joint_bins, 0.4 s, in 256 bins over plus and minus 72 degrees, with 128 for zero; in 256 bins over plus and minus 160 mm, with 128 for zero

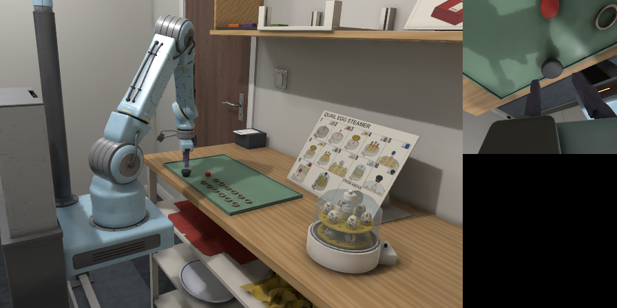R joints -18 29 23 124 -31 35 69, 386 244 67, 0 0 -100, -34 -94 0, 47. Torso joints 523. Base. Camera -208 -975 514, 53 80 -30, 84 -54 4

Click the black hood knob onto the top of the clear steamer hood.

128 128 128 128 128 128 128 167 128 128 128 128
